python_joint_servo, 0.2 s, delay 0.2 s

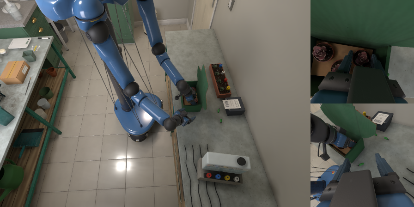R joints 15 23 67 55 -89 -89, 610 -172 160, 24 78 -57, 96 -29 0, 78. L joints -32 25 59 -28 -70 68, 597 5 63, 43 24 -87, 49 -87 0, 55. Torso joints 801. Base. Camera 700 -716 1161, -28 44 -85, 88 48 -4
right.servo_j([0.269, 0.404, 1.167, 0.961, -1.550, -1.559])
right.gripper.move(0.078)
left.servo_j([-0.562, 0.430, 1.026, -0.482, -1.227, 1.183])
left.gripper.move(0.055)
torso.move(0.801)
base.move(0.000, 0.000, 0.000)

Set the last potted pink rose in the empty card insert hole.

right.servo_j([0.268, 0.404, 1.165, 0.961, -1.549, -1.559])
left.servo_j([-0.562, 0.428, 1.022, -0.484, -1.215, 1.189])
left.gripper.move(0.070)
